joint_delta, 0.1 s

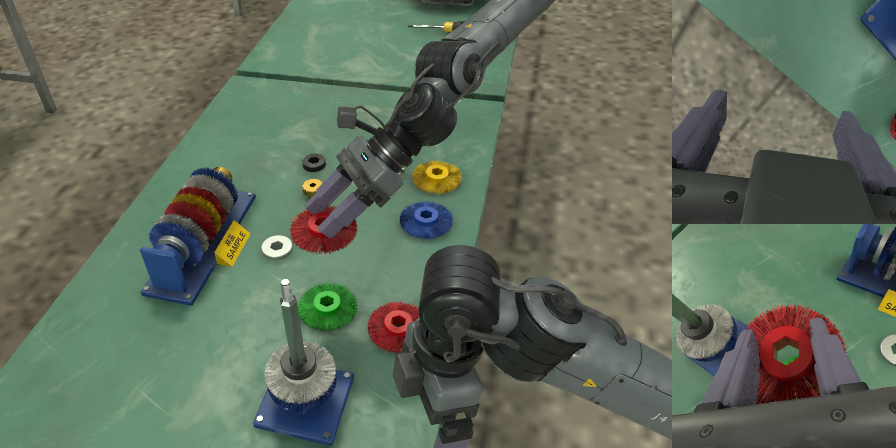R joints 38 75 -59 111 -19 -27 -92, 578 -366 212, 79 12 -60, 16 -99 0, 44. L joints 30 -11 -31 85 8 -111 25, 536 -21 189, 12 0 -99, 0 -100 0, 94. Torso joints 489. Base. Camera 686 345 850, -13 -73 -67, -97 23 -6

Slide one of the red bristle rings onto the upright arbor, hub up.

R559476530500398546501490 L500500500500500500500500
